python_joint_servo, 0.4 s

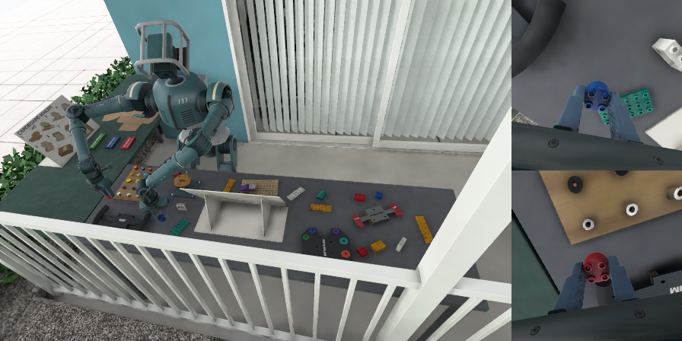R joints 96 66 -120 102 -93 66 -139, 423 -360 73, -1 0 -100, 9 100 0, 30. L joints 92 2 -119 66 105 -64 91, 515 -10 70, 0 -2 -100, -51 86 -2, 30. Torso joints 405. Base. Camera 1160 737 1129, -66 -25 -71, -22 97 -13
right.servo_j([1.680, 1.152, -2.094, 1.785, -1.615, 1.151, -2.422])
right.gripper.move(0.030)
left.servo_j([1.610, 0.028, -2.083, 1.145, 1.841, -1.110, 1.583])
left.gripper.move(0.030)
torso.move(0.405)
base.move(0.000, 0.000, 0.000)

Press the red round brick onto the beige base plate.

right.servo_j([1.822, 1.089, -2.041, 1.943, -1.552, 1.303, -2.323])
right.gripper.move(0.000)
left.servo_j([1.837, 0.257, -2.103, 1.648, 1.829, -1.091, 1.589])
left.gripper.move(0.000)
torso.move(0.403)
